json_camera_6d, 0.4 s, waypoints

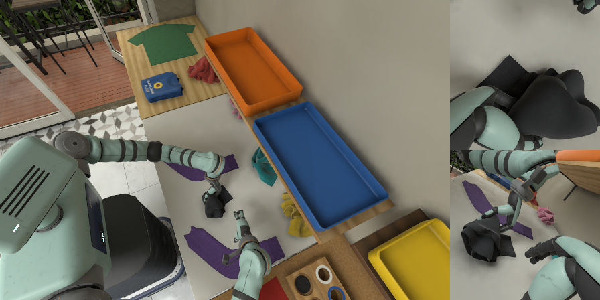R 42 290 797, -21 32 92, 5 -94 34, 81, tips 13 -11 103, 18 89 104, 4 90 105. L -76 212 899, -55 80 25, -58 -14 -80, 14, tips 13 -27 105, 18 -53 105, 3 -54 105. Base. Camera 1696, 1 -51 -86
{"right": {"position": [0.042, 0.290, 0.797], "rotation": [-0.976, -0.119, -0.183, 0.051, -0.939, 0.340], "gripper": 0.081, "thumb": [0.013, -0.011, 0.103], "index": [0.018, 0.089, 0.104], "middle": [0.004, 0.090, 0.105]}, "left": {"position": [-0.076, 0.212, 0.899], "rotation": [0.602, 0.587, -0.541, -0.581, -0.144, -0.801], "gripper": 0.014, "thumb": [0.013, -0.027, 0.105], "index": [0.018, -0.053, 0.105], "middle": [0.003, -0.054, 0.105]}, "base": [0.000, 0.000, 0.000]}

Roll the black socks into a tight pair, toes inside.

{"right": {"position": [0.021, 0.281, 0.803], "rotation": [-0.909, -0.375, -0.181, 0.312, -0.901, 0.301], "gripper": 0.081, "thumb": [0.012, -0.011, 0.103], "index": [0.018, 0.089, 0.105], "middle": [0.004, 0.090, 0.105]}, "left": {"position": [-0.076, 0.212, 0.899], "rotation": [0.601, 0.587, -0.542, -0.581, -0.144, -0.801], "gripper": 0.012, "thumb": [0.013, -0.029, 0.105], "index": [0.018, -0.052, 0.105], "middle": [0.003, -0.054, 0.105]}, "base": [0.000, 0.000, 0.000]}
